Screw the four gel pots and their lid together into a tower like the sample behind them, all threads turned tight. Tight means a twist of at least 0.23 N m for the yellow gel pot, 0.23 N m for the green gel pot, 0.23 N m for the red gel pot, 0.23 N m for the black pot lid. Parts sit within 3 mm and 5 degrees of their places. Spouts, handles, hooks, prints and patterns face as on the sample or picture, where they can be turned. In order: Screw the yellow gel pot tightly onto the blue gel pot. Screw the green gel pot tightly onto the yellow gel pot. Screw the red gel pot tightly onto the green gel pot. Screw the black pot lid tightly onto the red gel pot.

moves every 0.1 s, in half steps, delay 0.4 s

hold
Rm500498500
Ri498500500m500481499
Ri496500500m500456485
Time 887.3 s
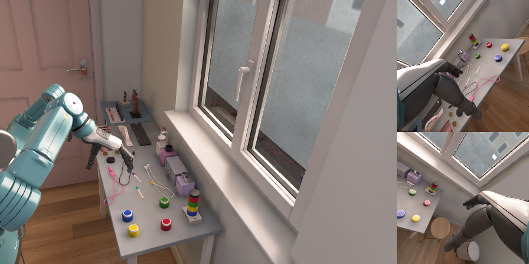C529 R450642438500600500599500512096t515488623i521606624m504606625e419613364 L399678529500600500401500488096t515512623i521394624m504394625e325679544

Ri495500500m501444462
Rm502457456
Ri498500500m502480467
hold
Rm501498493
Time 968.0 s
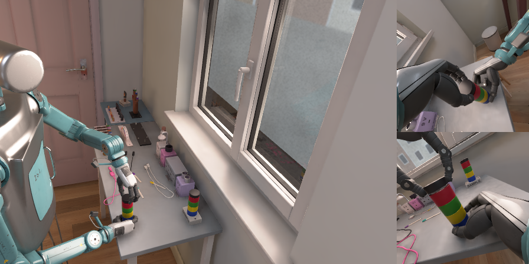C529 R452743487496537593600500504023t514520624i514573625m506545563e389700389 L452717488500600499421501561037t516479624i524427625m507427625e379679549

hold
Le503492506
Le512476520
Le520464531
Le522458532
Le523456528
Le523456526
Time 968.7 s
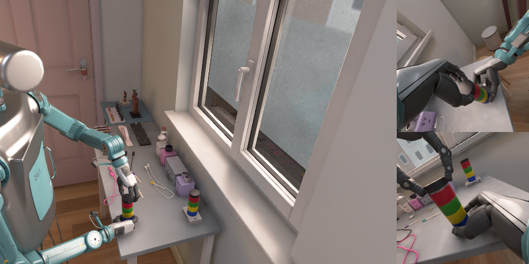C529 R452743487496537593600500504024t514520624i514573625m506545563e389700389 L452716488500600500421500561037t516480624i524427625m507427625e380679550

hold
L499500502e507486508
Le503492504
hold
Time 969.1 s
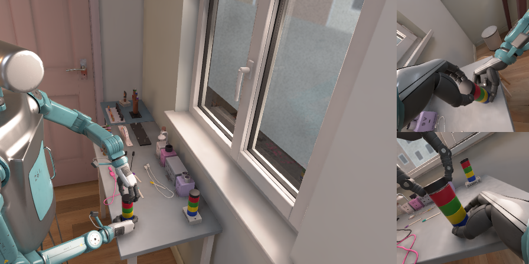C529 R452743487496537593600500504023t514520624i514573625m506545563e389700389 L452716488500600500421500561037t516480624i524427625m507427625e384670556

hold
L500502500500512500500
L502502501502526501500
L502502501502544501500
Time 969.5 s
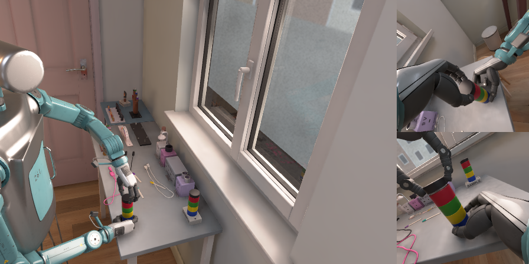C529 R452743487496537593600500504023t514520624i514573625m506545563e390700389 L452716488500600500421500561037t516480624i524427625m507427625e386666558

L500502500500560500500t500477494
L500502500499578502500
L502502501499592502500
L503502499500602500500
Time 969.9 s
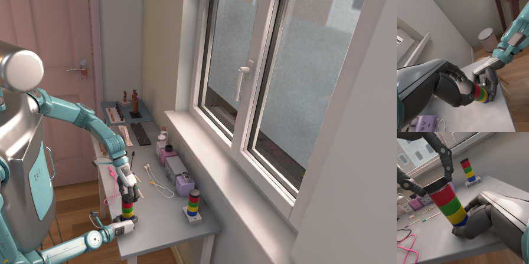C529 R452743487496537593600500504024t514520624i514573625m506545563e389700389 L452716488500600500427500568037t516480624i524427625m507427625e387665559

L501502498500608500500
L501502498500610500500
L501502498500610500500e579486431
L501502498502610501500
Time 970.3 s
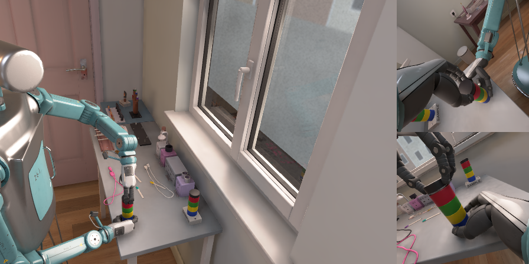C529 R452743487496537593600500504024t514520624i514573625m506545563e389700389 L452716488499600500471499596037t515479624i524427625m507427625e395660558

L501502498502610501500e573474421
L499502497502610501500
L499500497502610501500
L499500497503610499500e543474432
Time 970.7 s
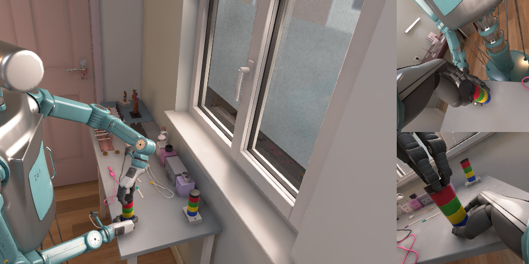C529 R452743487496538593600500504023t514520624i514573625m506545563e389700389 L453717488500600500547500588037t515479624i524427625m507427625e410658546

L498502499501610498500e539466444
L498502499500610500500e533456454
L498500499502610501500e524462463
L498500499502592501500
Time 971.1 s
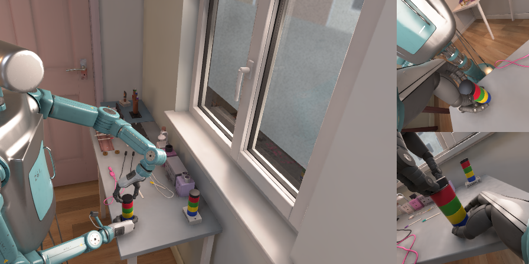C529 R452743487496537593600500504023t514520624i514573625m506545563e389700389 L452717488499600500596501529037t515479624i524427625m507427625e422654531

L498502499500570500500e508482489
L499502502500540500500
hold
L500500500500502500500t502478495m499512496
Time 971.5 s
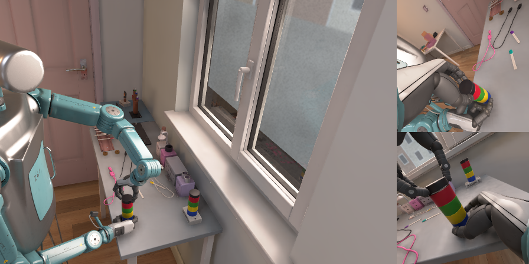C529 R452743487496537593600500504024t514520624i514573625m506545563e389700389 L452717487500600500588500452037t515479624i524427625m507427625e429646521

hold
Lt501481496i499510498m500510497
L500502500500496500500t500492499i500504499m500504499
L500502500500492500500t499500500i500499500m501499500
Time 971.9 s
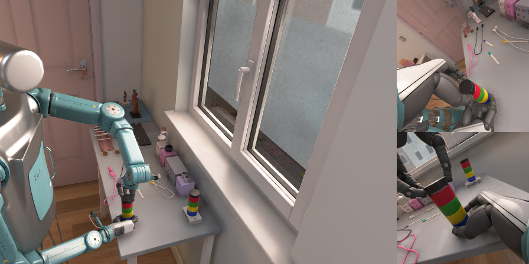C529 R452743487496537593600500504024t514520624i514573625m506545563e389700389 L452717488500600501567501426037t515479624i524427625m507427625e430643520

L500500500500492500500t500501500i500498500m500498500
L500502500500492500500t500501500i500498500m500498500
L500502500500476500500t500501500i500498500m500498500
L500500500500452500500t500504500i499495500m500496500
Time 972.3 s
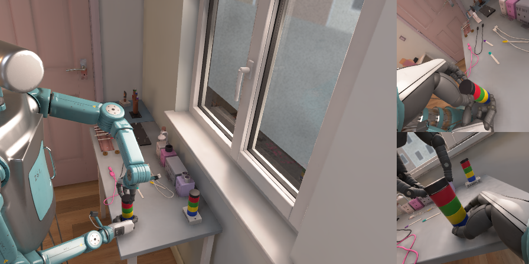C529 R452743487496537593600500504024t514520624i514573625m506545563e389700389 L452717487500600501568500427038t515481624i524428625m506427625e430643520

L500500500500426500500t500505500i499495500m500496500
L502500501500404500500t500504500e486516527
L502500501500392500500t500501500m500498500
L501500503500390500500
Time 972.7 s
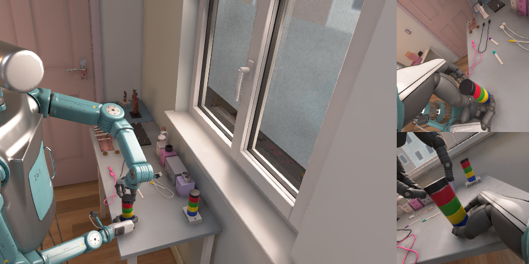C529 R452743487496537593600500504024t514520624i514573625m506545563e389700389 L452717487500600501578500437043t515483624i525425625m506425625e430644520

L499502502498390499500e465512570
L499502502499388497500
L500500500500388500500
L500500500500390500500e440508584
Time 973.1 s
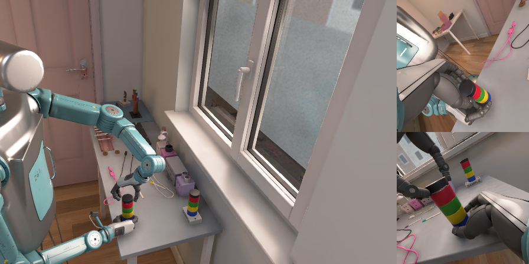C529 R452743487496537593600500504023t514520624i514573625m506545563e389700389 L452717487500600501600500502051t515486624i524420625m506421625e427648525

L500500500500390500500
L499500502500390500500
L497500501498394499500e433492566
Rt502527492 L498500499499402497500
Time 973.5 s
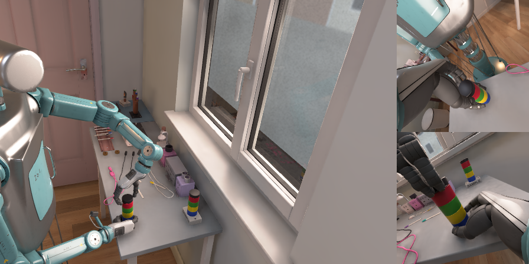C529 R452743487496537593600500504023t514520624i514573625m506545563e389700389 L452717488500600501567500574051t515486624i524420625m506420625e418651540

L498500499501408498500
L497500496500410500500e448520525
L497500496498414499500e441556509
L498500499498424499500e447566497
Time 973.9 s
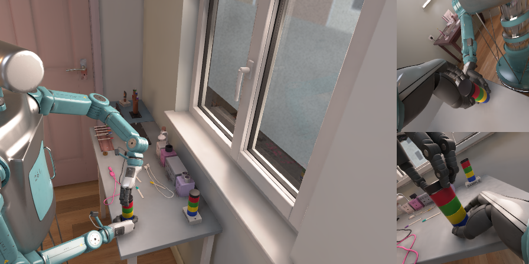C529 R452743487496537593600500504023t514520624i514573625m506545563e390700389 L452717488499600501505499600051t515486624i524420625m506420625e405651556

L502500501499436497500
L504500502501460498500
hold
L500500500500498500500
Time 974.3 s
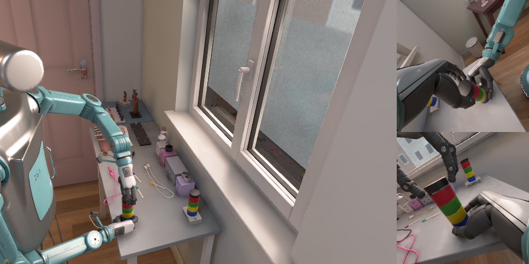C529 R452743487496538593600500504023t514520624i514573625m506545563e389700389 L452717488499600501438499578051t515486624i524420625m506420625e394654561

hold
L501500498t500497500i500502500m500502500
L503500499500504500500t500494500i500505500m500505500
L504500497500508500500
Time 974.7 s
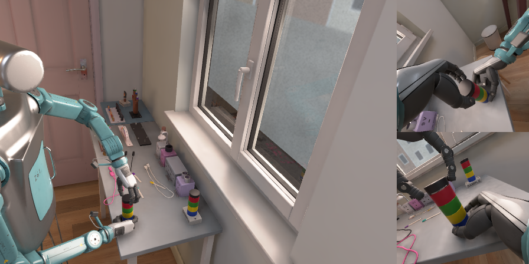C529 R452743487496537593600500504023t514520624i514573625m506545563e389700389 L452717488500600500421500561051t515486624i524420625m506420625e390661560

L503500499500508500500t500495500i500505500m500505500
L501500498500508500500t500501500i500505500m500505500
L498502499500528500500i500505500m500500501
L497502501500554500500t500495500i500501500m500501500
L499502502500572500500t501480496i499505499m500506498
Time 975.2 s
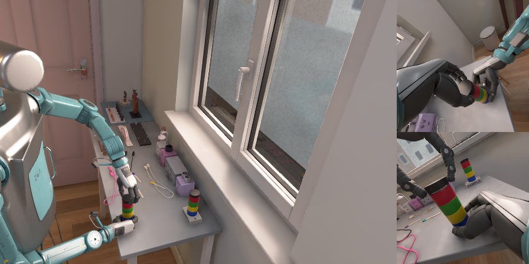C529 R452743487496537593600500504023t514521624i514573625m506545563e389700389 L453717487500600500423500564042t515482624i524424625m506425625e390661560

L501500503501582503500t502469491i499511497m500513495
L502500501499592502500t503467489i498516496m499517494
L502500501498602499500t502467489i498518495m499519493
L500498500498610499500e567496447
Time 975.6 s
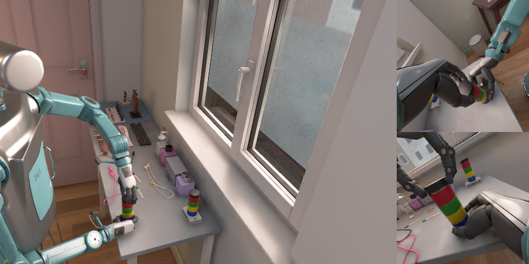C529 R452743487496538593600500504023t514520624i514573625m506545563e389700389 L452717487500600501443499582040t515482625i524427625m506426626e392658561

L500500500500612500500m500518494
L500500500500612500500
L500498500502612501500
L500500500502612501500e569478417
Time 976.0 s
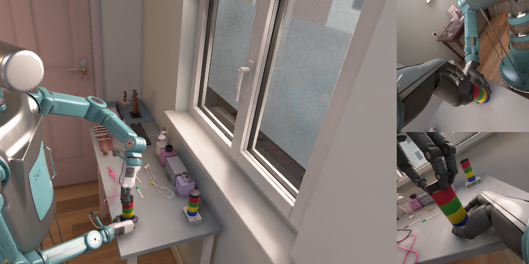C529 R452743487496538593600500504023t515521624i514573625m506545563e389700389 L452717488500600500507500600036t516478624i524427625m505426625e402655556

L500500500502612501500
L500498500502614501500
L500500500502614501500e537482431
L502500501502612501500
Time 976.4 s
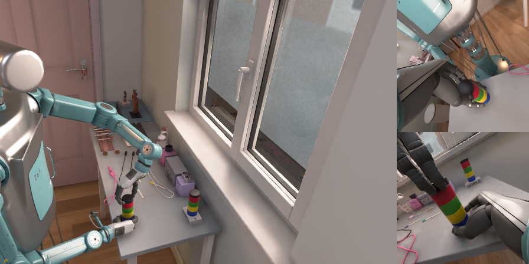C529 R452743487496537593600500504023t515520624i514573625m506545563e389700389 L453717488500600500577500564036t516479624i523428625m505427625e416654542

L502500501502612501500
L500500500500602500500t500467489e514480473
L500500500500580500500e513468484
L500498500500552500500
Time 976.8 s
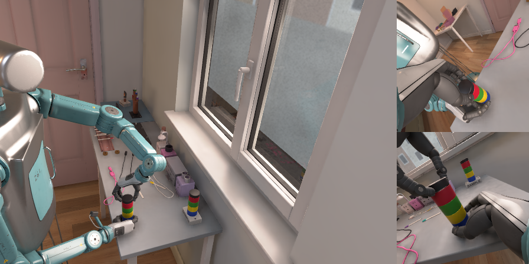C529 R452743487496537593600500504023t515520624i514573625m506545563e389700389 L453718488500600500599500488036t516479624i523428625m505427625e426649526

L500498500500524500500e507482495
hold
R500500500
hold
